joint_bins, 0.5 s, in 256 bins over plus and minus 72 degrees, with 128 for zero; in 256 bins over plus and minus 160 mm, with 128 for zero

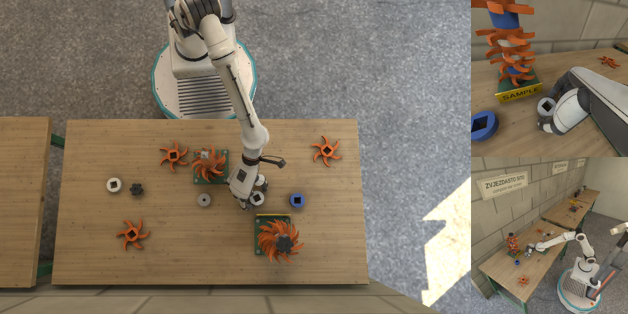R joints -20 26 101 -69 33 117, 759 187 22, 33 31 -89, 68 -73 0, 43, tips 21 22 177, 21 110 178, 9 62 106, -14 57 94, -30 55 85. Torso joints 311. Base. Camera 800 103 1214, -17 2 -98, 11 99 0

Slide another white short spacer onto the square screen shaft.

128 128 128 128 128 128 31 127 140 128 128 118 128 128 128 128 128 128 128 128 128 128 128 128 128 128
